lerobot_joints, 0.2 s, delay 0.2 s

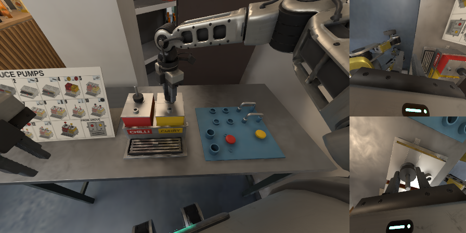R joints 103 25 -111 81 -76 77 125, 509 -123 932, 0 0 -100, -95 -30 0, 41. L joints 115 62 -94 138 -68 93 -36, 280 200 1031, 0 0 -100, 92 -38 0, 22. Torso joints 396. Base. Head -17 49. Camera 114 -23 1266, 63 -19 -75, -29 -96 0
{"right_j1.pos": 102.7, "right_j2.pos": 25.4, "right_j3.pos": -111.3, "right_j4.pos": 81.4, "right_j5.pos": -75.9, "right_j6.pos": 76.7, "right_j7.pos": 124.6, "right_grip.pos": 37, "left_j1.pos": 115.4, "left_j2.pos": 61.6, "left_j3.pos": -94.3, "left_j4.pos": 137.8, "left_j5.pos": -68.5, "left_j6.pos": 93.1, "left_j7.pos": -36.3, "left_grip.pos": 20, "t1.pos": 395.9, "forward.pos": 0.0, "left.pos": 0.0, "turn_left.pos": 0.0, "pan.pos": -17.1, "tilt.pos": 48.7}

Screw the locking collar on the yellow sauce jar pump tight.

{"right_j1.pos": 105.0, "right_j2.pos": 24.6, "right_j3.pos": -114.9, "right_j4.pos": 81.6, "right_j5.pos": -73.2, "right_j6.pos": 74.3, "right_j7.pos": 163.2, "right_grip.pos": 28, "left_j1.pos": 115.4, "left_j2.pos": 61.6, "left_j3.pos": -94.3, "left_j4.pos": 137.7, "left_j5.pos": -68.4, "left_j6.pos": 93.1, "left_j7.pos": -36.3, "left_grip.pos": 20, "t1.pos": 395.7, "forward.pos": 0.0, "left.pos": 0.0, "turn_left.pos": 0.0, "pan.pos": -17.2, "tilt.pos": 48.7}
